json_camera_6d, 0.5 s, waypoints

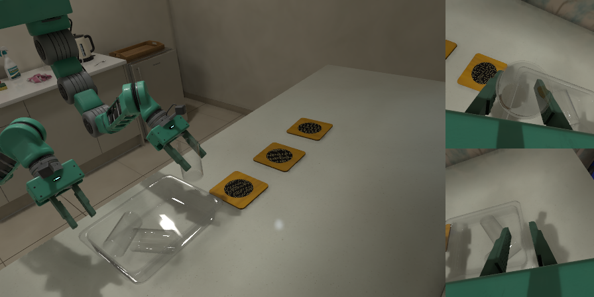R -316 167 770, 61 79 -5, -64 46 -61, 36. L -75 36 932, 67 74 -1, -55 49 -68, 60. Base. Camera 1731, -10 -85 -53
{"right": {"position": [-0.316, 0.167, 0.770], "rotation": [0.462, -0.405, -0.789, -0.643, 0.460, -0.612], "gripper": 0.036}, "left": {"position": [-0.075, 0.036, 0.932], "rotation": [0.495, -0.466, -0.733, -0.547, 0.488, -0.680], "gripper": 0.060}, "base": [0.000, 0.000, 0.000]}

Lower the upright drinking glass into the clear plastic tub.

{"right": {"position": [-0.316, 0.167, 0.770], "rotation": [0.462, -0.405, -0.789, -0.643, 0.460, -0.612], "gripper": 0.036}, "left": {"position": [-0.150, 0.076, 0.883], "rotation": [0.450, -0.425, -0.786, -0.643, 0.456, -0.615], "gripper": 0.050}, "base": [0.000, 0.000, 0.000]}
